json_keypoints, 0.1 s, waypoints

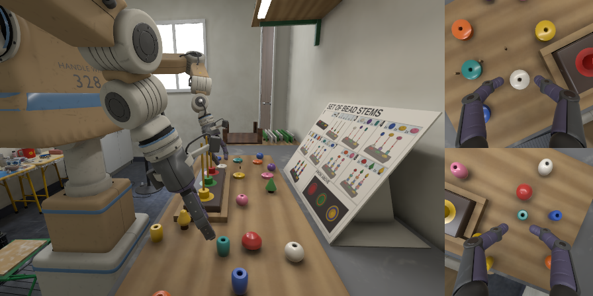R 411 -256 79, 36 13 -92, 35 -94 0, 37, tips 0 -27 146, 0 26 147. L 409 205 51, 35 -17 -92, -42 -91 0, 53, tips 0 35 146, 0 -35 146. Base. Camera 465 -577 300, -6 97 -25, 100 6 -2
{"right": {"points": [367.7, -272.4, 189.4, 401.5, -229.7, 78.7, 421.2, -282.9, 78.7], "thumb": [0.0, -26.9, 146.5], "index": [0.0, 26.5, 146.7]}, "left": {"points": [366.4, 225.1, 161.8, 393.6, 171.9, 51.5, 424.2, 238.4, 51.2], "thumb": [0.0, 35.3, 146.1], "index": [0.0, -34.6, 146.2]}, "base": [0.0, 0.0, 0.000]}

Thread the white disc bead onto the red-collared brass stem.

{"right": {"points": [391.9, -274.5, 190.9, 421.9, -229.1, 80.2, 445.9, -280.9, 80.2], "index": [0.0, 27.0, 146.4]}, "left": {"points": [366.2, 225.7, 143.6, 394.7, 177.5, 32.9, 421.8, 234.8, 33.0], "thumb": [0.0, 30.3, 146.1], "index": [0.0, -29.6, 146.2]}, "base": [0.4, 0.3, 0.000]}
